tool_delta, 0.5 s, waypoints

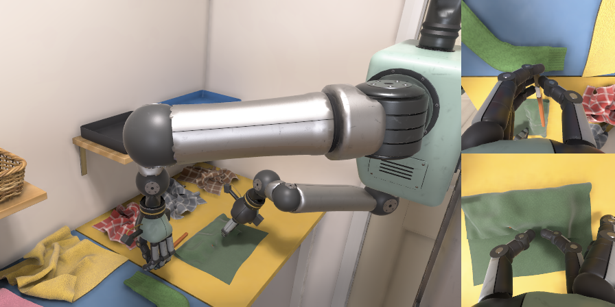R 50 708 1005, -39 88 26, 55 -1 84, 7, tips 0 -13 145, 23 98 133, 0 12 146, -23 96 135. L -145 666 791, 0 100 1, -80 -1 60, 2, tips 0 8 144, 23 1 144, 0 -11 147, -23 -9 147. Base. Camera 1549, 3 41 91, 100 -8 0

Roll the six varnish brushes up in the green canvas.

R496501508501499500525t500488500i500504497m500513500r500503497 L500500500500500500498t500489494i500501499m500512495r500505498 B500500500
